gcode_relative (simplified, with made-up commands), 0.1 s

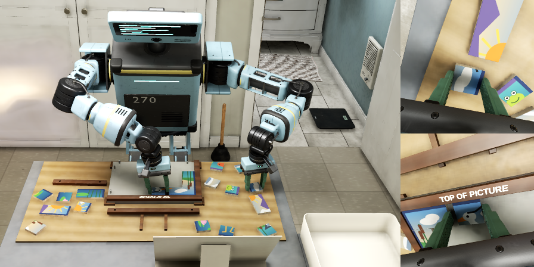R 510 12 41, 0 15 -99, -1 -99 -15, 52. L 470 361 23, -1 0 -100, 23 -97 0, 47. Base. Camera 1920 44 1173, -84 6 -54, 5 100 4

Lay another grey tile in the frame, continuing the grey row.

T1 G91 G1 X1.1 Y4.0 Z0.0
T2 G91 G1 X0.0 Y-1.6 Z8.5 A0.0 B0.1 C0.2 S43.0
